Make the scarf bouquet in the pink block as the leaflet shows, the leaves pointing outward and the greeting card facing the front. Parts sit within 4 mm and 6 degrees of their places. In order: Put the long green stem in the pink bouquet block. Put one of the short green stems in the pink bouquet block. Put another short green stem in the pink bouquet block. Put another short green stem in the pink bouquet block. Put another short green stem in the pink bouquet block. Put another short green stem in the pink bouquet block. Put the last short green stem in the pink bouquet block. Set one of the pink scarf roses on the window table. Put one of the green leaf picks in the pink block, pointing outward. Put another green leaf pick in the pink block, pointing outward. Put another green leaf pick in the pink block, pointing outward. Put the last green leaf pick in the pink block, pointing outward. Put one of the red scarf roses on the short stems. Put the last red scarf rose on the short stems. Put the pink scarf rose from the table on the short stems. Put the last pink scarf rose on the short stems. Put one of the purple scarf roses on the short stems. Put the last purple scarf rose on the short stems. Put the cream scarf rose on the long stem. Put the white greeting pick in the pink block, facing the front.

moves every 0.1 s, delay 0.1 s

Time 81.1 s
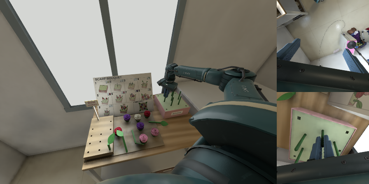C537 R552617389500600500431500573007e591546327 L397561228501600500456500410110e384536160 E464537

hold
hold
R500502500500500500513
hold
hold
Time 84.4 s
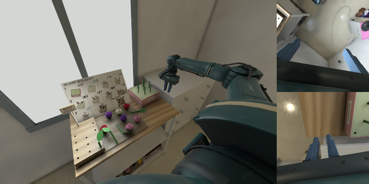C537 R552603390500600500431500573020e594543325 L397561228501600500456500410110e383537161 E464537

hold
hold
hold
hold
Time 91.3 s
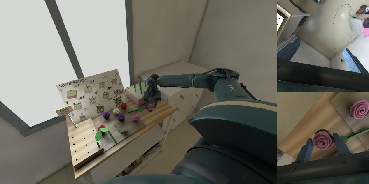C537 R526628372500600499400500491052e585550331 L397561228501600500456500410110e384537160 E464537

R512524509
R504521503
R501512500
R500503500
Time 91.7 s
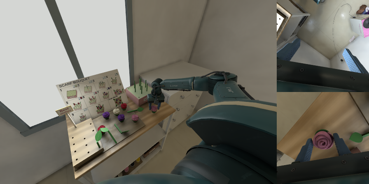C537 R531637376500600500400500491052e584553332 L397561228501600500456500410110e384537160 E464537

hold
hold
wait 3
R499500499
hold
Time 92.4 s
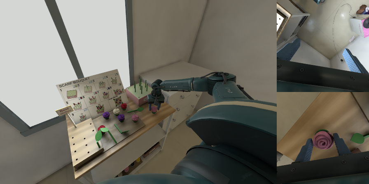C537 R531637376500600500400500491052e584553332 L397561228501600500456500410110e384537160 E464537

hold
hold
R500505500
R501510501
R501511500
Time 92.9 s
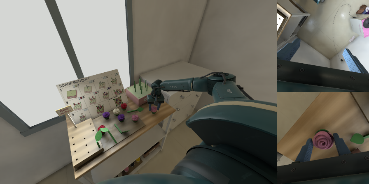C537 R530639376500600500400500491052e583553332 L397561228501600500456500410110e384537160 E464537

R500509500
hold
hold
R500502501
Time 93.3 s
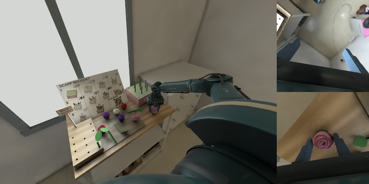C537 R531641376500600500400500491052e582554332 L397561228501600500456500410110e384537160 E464537

hold
hold
R500502500501500500511
hold
R500501500500500500500
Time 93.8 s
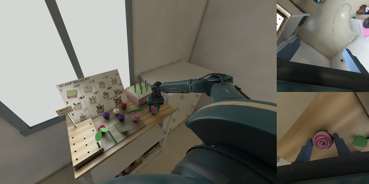C537 R531642376500600500400500491061e583554332 L397561228501600500456500410110e384537160 E464537

hold
hold
R500500501
hold
hold
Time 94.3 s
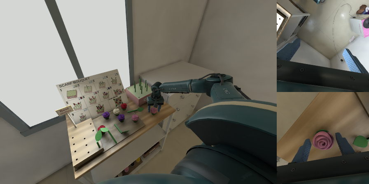C537 R531642376500600500400500491063e582554332 L397561228501600500456500410110e384537160 E464537

hold
R500487499
R499474500500501500500
R494469501499506501500
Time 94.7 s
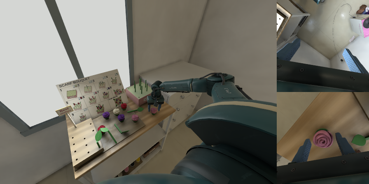C537 R530636376500600500400500491063e584552331 L397561228501600500456500410110e384537160 E464537

R487472501498512502460
R479477503498519503460
R473485504497525504460
R467491505495530505468
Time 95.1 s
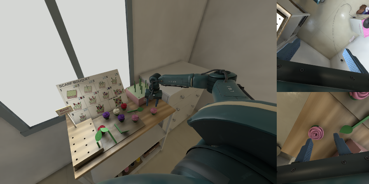C537 R522626377495600498402496519045e581551333 L397561228501600500456500410110e384537160 E464537

R464495506494532504500e475501512
R462498506494533504500
R463500506494532504500
R465505504493530503500
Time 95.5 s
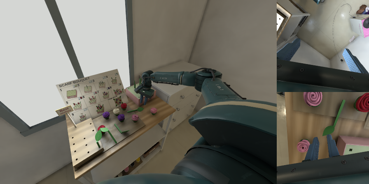C537 R506624380487599493423494564022e570552338 L397561228501600500456500410110e384537160 E464537

R468509503493528503500
R474515502494523502500
R480519501496516501500
R487520499498508501500
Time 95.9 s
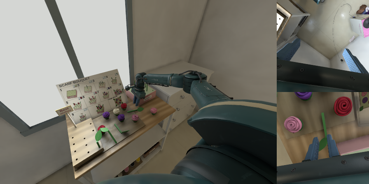C537 R494631381481598489450500587022e560557340 L397561228501600500456500410110e384537160 E464537

R494518499
R498511499
hold
R500500500
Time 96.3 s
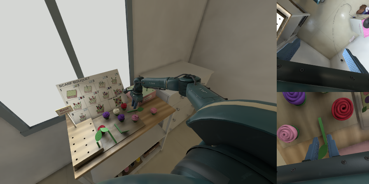C537 R492636380480597489452500588022e558559340 L397561228501600500456500410110e384537160 E464537

hold
R499502500
R497511499500500501500
R494520499499499501500
R494522498499499501500
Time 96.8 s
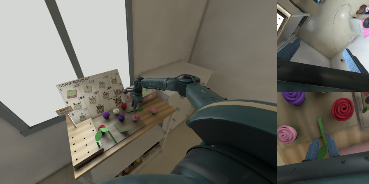C537 R491639380479597489452500588022e555562340 L397561228501600500456500410110e384537160 E464537

R495519498
R498511498
hold
R500500500
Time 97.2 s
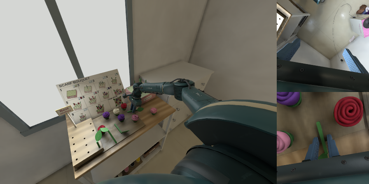C537 R489645379478597488451500587022e553564339 L397561228501600500456500410110e384537160 E464537

R500500500500500500478
hold
R500500500
hold
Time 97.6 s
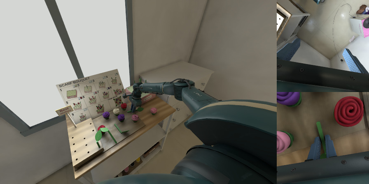C537 R489646379478597488451500587008e553564339 L397561228501600500456500410110e384537160 E464537

hold
hold
R502490500500502499500
R504481499500505498500
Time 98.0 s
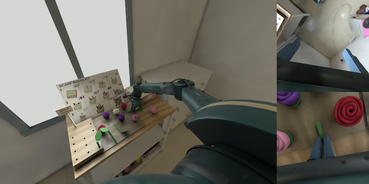C537 R490644379479597488452500588007e554563339 L397561228501600500456500410110e384537160 E464537

R507484499499513497500
R509492499497520495500
R511495499497527493500
R512496499498531492500
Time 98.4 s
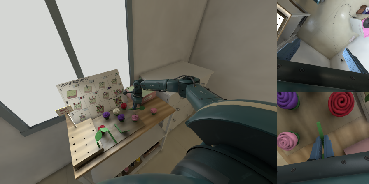C537 R493639379483598491480506598007e558560339 L397561228501600500456500410110e384536160 E464537

R514498498498533492500
R514499498498534493500
R514499499499534493500e507492500
R514500499500534493500
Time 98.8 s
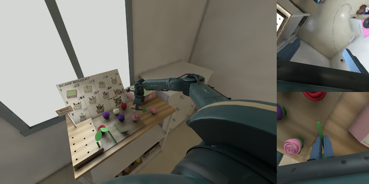C537 R500638378491599495531507595007e562557339 L397561228501600500456500410110e384536160 E464537

R513501498501533494500
R513502498501531495500
R512503499501526496500
R510506499501520496500
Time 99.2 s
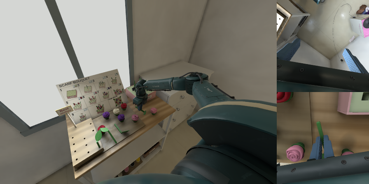C537 R505639377498600499570502571007e565556339 L397561228501600500456500410110e384537160 E464537

R507512499501512498500
R503516499
R501512499
hold
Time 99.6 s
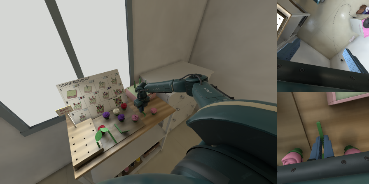C537 R507645377500600500577500563007e565558338 L397561228501600500456500410110e384537160 E464537

hold
hold
R500503501
R500507501
R500508500
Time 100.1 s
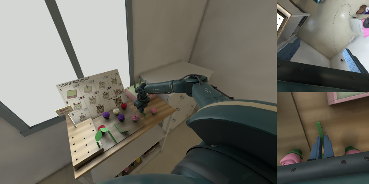C537 R507646377500600500577500563007e564559339 L397561228501600500456500410110e384537160 E464537

R500507499
R500504500
hold
hold
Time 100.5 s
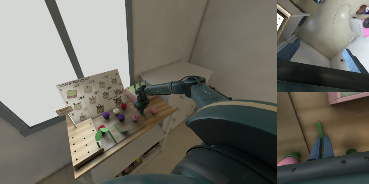C537 R507648377500600500577500563007e563560338 L397561228501600500456500410110e384537160 E464537

hold
R500500500500500500513
hold
hold
hold
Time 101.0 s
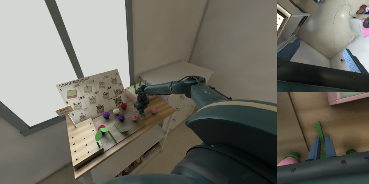C537 R507648377499600500577500563020e563560338 L397561228501600500456500410110e384537160 E464537

hold
hold
R500485500
R500471499
R502469497504500503500
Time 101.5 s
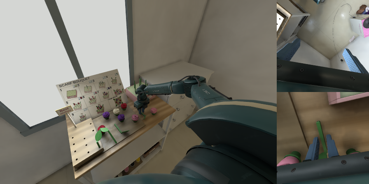C537 R507643377499600501577500563020e566557338 L397561228501600500456500410110e384537160 E464537

R505475494508500506500
R507484493511500509500
R506492493512500510500
R507497492513500511500
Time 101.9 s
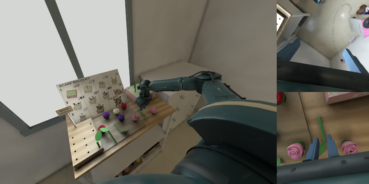C537 R509634375489598514577499563020e579553334 L397561228501600500456500410110e384537160 E464537

R507498492514500512503
R508499491514500512500
R507502491513500510500
R503509496508499507500
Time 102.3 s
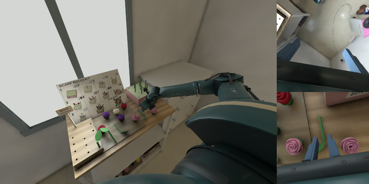C537 R513633371473590534578500563023e592551326 L397561228501600500456500410110e384537160 E464537

R499515501
R498511502
hold
R501500500
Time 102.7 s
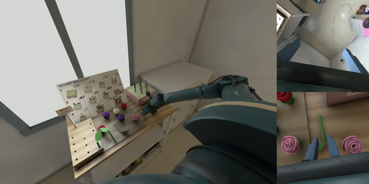C537 R512637370468587538577500564023e591553326 L397561228501600500456500410110e384537160 E464537

hold
hold
hold
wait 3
R498507502501501500500
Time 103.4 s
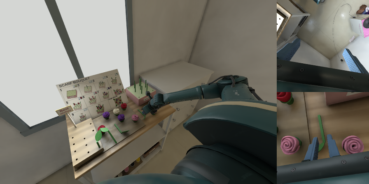C537 R513638370469587538577500564023e591553326 L397561228501600500456500410110e384537160 E464537

R495514505
R493517506e487506508
R494516507
R494514507
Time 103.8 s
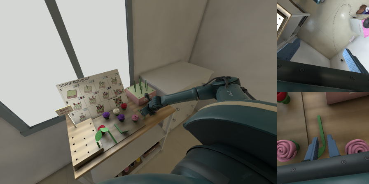C537 R510644373469587539578500563023e587556329 L397561228501600500456500410110e384537160 E464537

R496512504
R498506502
hold
R500501501500501500477
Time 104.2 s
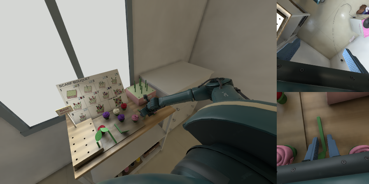C537 R509647374469587539578500563023e584558330 L397561228501600500456500410110e384537160 E464537

hold
hold
hold
hold
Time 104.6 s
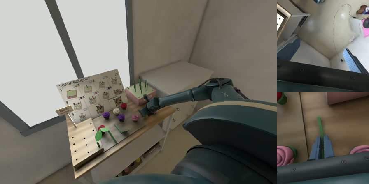C537 R509647374469587539578500563007e584558330 L397561228501600500456500410110e384537160 E464537

hold
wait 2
R502487502499501501500
R503474504497503502500
R503471507492508504500
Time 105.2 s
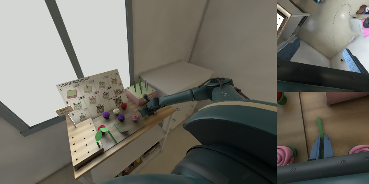C537 R510642375469587538579502561007e587555329 L397561228501600500456500410110e384537160 E464537

R505477510487515507500
R507481512484520510500
R508483513482523511500
R507484513481525512500
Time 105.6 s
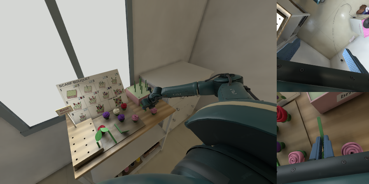C537 R512634379467590528590522538007e589552328 L397561228501600500456500410110e384537160 E464537

R506485514482526513500
R507486515483527514500
R508486515483527514500
R507486516484527514500
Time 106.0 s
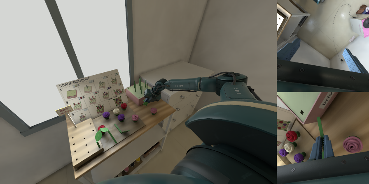C537 R515627386458589518589545491007e590551328 L397561228501600500456500410110e384537160 E464537

R507486517485528515500
R507486517486528515500
R508487518486527515500
R508487518487527515500
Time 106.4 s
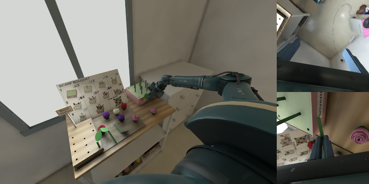C537 R519621393446582519564555446007e592551327 L397561228501600500456500410110e384537160 E464537

R508487519488528515500
R508487519489528515500
R509488519489527516500
R509488519489526516500
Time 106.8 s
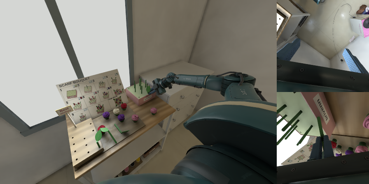C537 R522615402438573530521552417007e594550325 L397561228501600500456500410110e384537160 E464537

R509488519490526516500
R509489519490527516500
R510490519491527516500
R510490520491526516500e502494499
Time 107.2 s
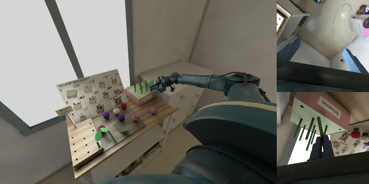C537 R526610410436563545473536411007e596549324 L397561228501600500456500410110e384537160 E464537

R510490520491526517500
R511491521492525517500
R512494520492524516500
R512498522494520514500
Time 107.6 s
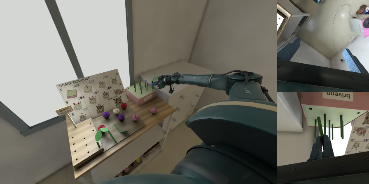C537 R531606420442554561434513426007e595548324 L397561228501600500456500410110e384536160 E464537

R512505523496514510500
R509514515498507505500
R504518506
R501513501
